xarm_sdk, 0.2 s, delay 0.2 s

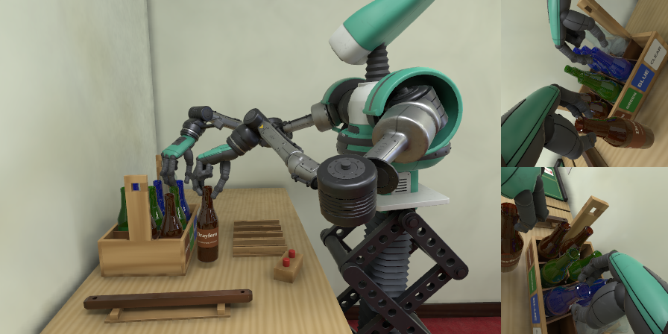R 597 -38 987, 0 0 -100, 67 74 1, 36, tips 14 22 124, 24 72 125, 6 73 125, -10 40 65, -21 39 58. L 502 98 992, 23 23 -94, -90 42 -12, 20, tips 15 -28 124, 24 -64 125, 7 -63 125, -10 -42 56, -22 -42 51. Base. Camera 418 922 1238, -3 -98 -21, -100 4 -1
right.set_servo_cartesian([597.3, -38.5, 986.9, 179.7, 0.0, 138.1])
right.set_gripper_position(317)
right.move_thumb(14.5, 21.7, 124.1)
right.move_index(24.1, 72.1, 125.3)
right.move_middle(6.5, 72.8, 125.4)
right.move_ring(-9.9, 40.3, 64.9)
right.move_little(-21.5, 39.2, 58.4)
left.set_servo_cartesian([502.2, 97.8, 991.7, -172.8, 17.9, -112.9])
left.set_gripper_position(179)
left.move_thumb(15.1, -28.5, 123.8)
left.move_index(24.5, -64.2, 125.0)
left.move_middle(6.9, -63.3, 124.6)
left.move_ring(-10.3, -41.9, 56.5)
left.move_little(-21.8, -41.8, 51.4)
base.move(0.0, 0.0, 0.0)

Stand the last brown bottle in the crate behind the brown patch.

right.set_servo_cartesian([554.3, -59.8, 1018.6, 179.7, 0.0, 138.1])
right.set_gripper_position(369)
right.move_thumb(15.5, 18.7, 124.1)
right.move_index(24.1, 74.6, 125.3)
right.move_middle(6.5, 75.3, 125.4)
right.move_ring(-10.0, 40.4, 65.5)
right.move_little(-21.2, 39.3, 58.7)
left.set_servo_cartesian([501.8, 97.7, 992.4, -172.8, 18.0, -112.9])
left.set_gripper_position(51)
left.move_thumb(17.6, -51.0, 115.8)
left.move_index(22.3, -51.5, 121.0)
left.move_middle(6.0, -52.3, 120.0)
left.move_ring(-10.5, -42.1, 56.4)
left.move_little(-21.1, -41.0, 51.8)
base.move(0.0, -0.1, 0.0)
